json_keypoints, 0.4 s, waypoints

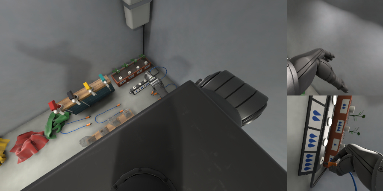R 497 -370 80, 43 -70 -57, 85 53 -1, 3, tips 12 27 104, 16 47 106, 5 38 52, -9 36 47, -19 35 42. L 435 282 710, 77 -56 -31, -60 -80 -3, 81, tips 13 10 103, 18 -89 104, 3 -89 105, -11 -90 102, -24 -88 86. Base. Head -34 66. Camera 102 -32 783, 34 -23 -91, -56 -83 0
{"right": {"points": [444.9, -286.4, 148.4, 487.3, -376.1, 79.8, 506.7, -363.8, 79.6], "thumb": [12.1, 26.8, 104.4], "index": [15.8, 46.9, 105.9], "middle": [5.4, 37.9, 51.8], "ring": [-8.9, 36.2, 46.6], "little": [-18.7, 34.9, 42.4]}, "left": {"points": [342.1, 348.7, 746.5, 404.5, 241.2, 708.1, 464.5, 321.9, 711.4], "thumb": [12.6, 10.3, 103.3], "index": [17.7, -89.0, 104.3], "middle": [3.3, -89.5, 105.3], "ring": [-10.6, -90.1, 102.1], "little": [-23.7, -87.9, 85.7]}, "base": [0.0, 0.0, 0.000], "head": [-0.593, 1.148]}

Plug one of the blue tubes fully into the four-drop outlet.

{"right": {"points": [444.8, -286.4, 148.4, 488.4, -375.3, 79.8, 505.4, -364.6, 79.7], "thumb": [15.6, 45.5, 97.8], "index": [16.6, 29.1, 97.8], "middle": [5.4, 37.9, 52.8], "ring": [-9.0, 36.3, 46.3], "little": [-18.3, 35.4, 42.7]}, "left": {"points": [342.1, 348.7, 746.5, 404.5, 241.1, 708.2, 464.5, 321.8, 711.4]}, "base": [0.1, 0.0, 0.000]}
